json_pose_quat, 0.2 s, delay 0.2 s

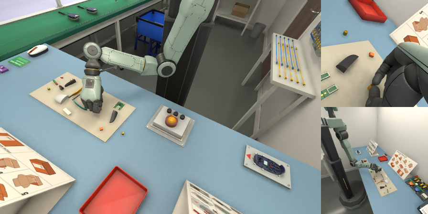R 316 -402 24, 7 1 -100, 100 4 7, 0, tips 22 44 129, 25 67 131, 8 53 82, -14 50 73. Base. Camera 766 -152 621, -64 6 -76, -4 99 11
{"arm": {"position": [0.316, -0.402, 0.024], "rotation": [0.021, 0.693, 0.720, 0.029], "gripper": 0.000, "thumb": [0.022, 0.044, 0.129], "index": [0.025, 0.067, 0.131], "middle": [0.008, 0.053, 0.082], "ring": [-0.014, 0.050, 0.073]}, "base": [0.000, 0.000, 0.000]}

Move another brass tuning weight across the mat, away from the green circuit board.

{"arm": {"position": [0.316, -0.402, 0.014], "rotation": [0.024, 0.693, 0.719, 0.035], "thumb": [0.022, 0.047, 0.128], "index": [0.025, 0.065, 0.129]}}
